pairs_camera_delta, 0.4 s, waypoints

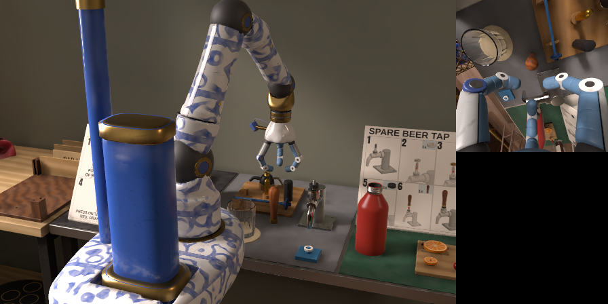R 149 51 1672, 1 94 34, 92 -14 37, 40, tips 0 -28 133, 24 14 132, -24 14 132. Base. Camera 786, -1 -94 -34

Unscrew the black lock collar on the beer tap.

position x=+22 y=-10 z=-18 rotation rx=+0.1 ry=+42.6 rz=+15.3 grip=+1 thumb thumb_x=+0 thumb_y=+0 thumb_z=+0 index index_x=+0 index_y=+0 index_z=+0 middle middle_x=+1 middle_y=-1 middle_z=+0 | base forward=+0 left=+0 turn_left=+0.0
